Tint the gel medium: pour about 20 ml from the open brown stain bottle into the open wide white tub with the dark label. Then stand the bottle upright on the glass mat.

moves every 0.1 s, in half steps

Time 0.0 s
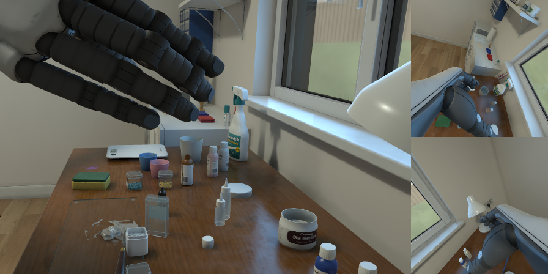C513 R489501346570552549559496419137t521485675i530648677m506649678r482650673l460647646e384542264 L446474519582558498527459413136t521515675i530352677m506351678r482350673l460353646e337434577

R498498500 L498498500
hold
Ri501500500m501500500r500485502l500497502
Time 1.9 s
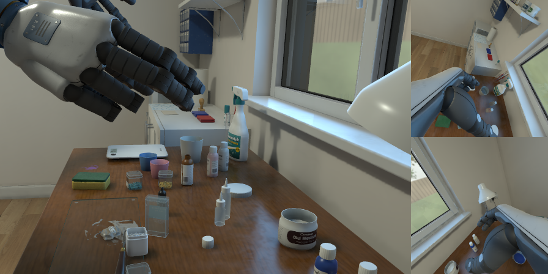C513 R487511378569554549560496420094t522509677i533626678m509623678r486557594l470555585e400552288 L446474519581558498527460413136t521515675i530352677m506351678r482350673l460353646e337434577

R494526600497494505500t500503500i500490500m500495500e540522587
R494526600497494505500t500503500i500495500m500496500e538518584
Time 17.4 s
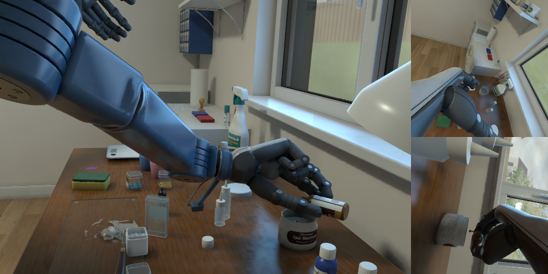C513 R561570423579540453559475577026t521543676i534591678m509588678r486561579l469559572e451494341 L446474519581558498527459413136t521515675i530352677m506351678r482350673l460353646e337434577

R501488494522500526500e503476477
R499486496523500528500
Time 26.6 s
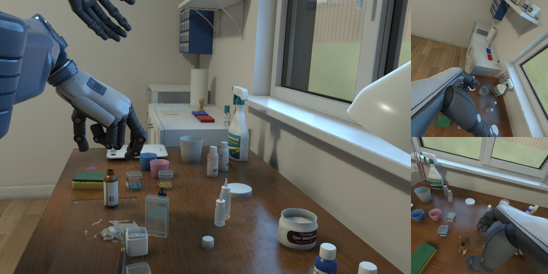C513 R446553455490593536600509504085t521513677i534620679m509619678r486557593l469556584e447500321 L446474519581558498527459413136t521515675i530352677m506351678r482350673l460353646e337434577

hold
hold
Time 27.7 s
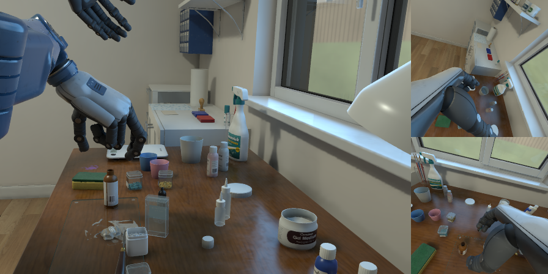C513 R446553455490593536600509504085t521513677i534620679m509619678r486557593l469556584e447500321 L446474519581558498527459413136t521515675i530352677m506351678r482350673l460353646e337434577

done
